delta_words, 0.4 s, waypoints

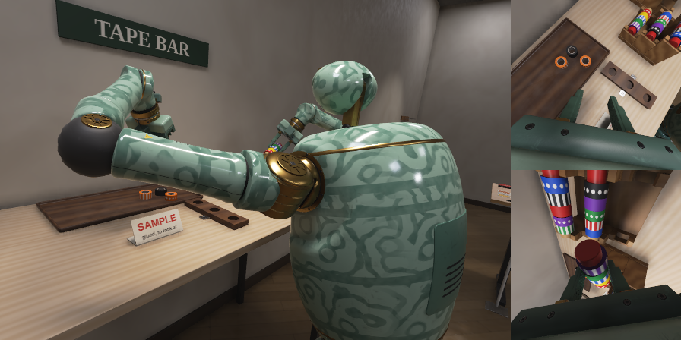R 96 168 1162, -61 78 -13, 78 56 -27, 40. L -259 154 776, 13 87 48, 96 1 -27, 46. Base. Camera 345, 2 22 97, 100 -8 0

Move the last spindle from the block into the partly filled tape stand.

R right 35 down 70 away 37 tipnear 18 cw 11 tipright 5 close 8 L right 0 B500500500
